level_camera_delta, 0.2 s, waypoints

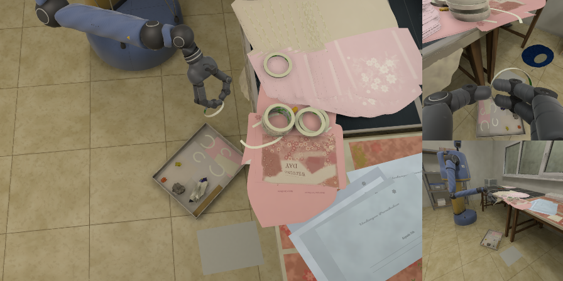R 57 1200 578, 49 70 -53, -73 0 -68, 3, tips 0 -14 158, 15 10 160, -15 14 160. Camera 1894, 2 94 34, 100 -2 0

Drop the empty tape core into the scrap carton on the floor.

R489555498496499497497t500504498i500496498m500498499
